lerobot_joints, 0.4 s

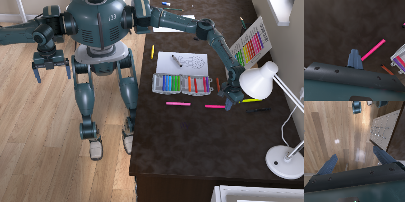R joints 114 52 -88 108 -69 105 -120, 400 -221 1064, -1 -1 -100, 0 100 -1, 110. L joints 83 64 -93 57 95 -80 96, 497 544 825, 1 -4 -100, -97 -23 0, 0. Torso joints 329. Base. Camera 1496 -50 1937, -70 16 -70, 21 98 1
{"right_j1.pos": 113.7, "right_j2.pos": 51.5, "right_j3.pos": -87.8, "right_j4.pos": 108.3, "right_j5.pos": -68.8, "right_j6.pos": 105.3, "right_j7.pos": -120.2, "right_grip.pos": 100, "left_j1.pos": 82.7, "left_j2.pos": 63.7, "left_j3.pos": -93.1, "left_j4.pos": 57.2, "left_j5.pos": 94.7, "left_j6.pos": -80.0, "left_j7.pos": 96.4, "left_grip.pos": 0, "t1.pos": 329.2, "forward.pos": 0.0, "left.pos": 0.0, "turn_left.pos": 0.0}

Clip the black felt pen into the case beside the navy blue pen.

{"right_j1.pos": 113.7, "right_j2.pos": 51.5, "right_j3.pos": -87.8, "right_j4.pos": 108.2, "right_j5.pos": -68.8, "right_j6.pos": 105.3, "right_j7.pos": -120.2, "right_grip.pos": 100, "left_j1.pos": 81.2, "left_j2.pos": 61.9, "left_j3.pos": -90.8, "left_j4.pos": 49.9, "left_j5.pos": 96.9, "left_j6.pos": -83.3, "left_j7.pos": 69.6, "left_grip.pos": 25, "t1.pos": 329.2, "forward.pos": 0.0, "left.pos": 0.2, "turn_left.pos": 0.0}
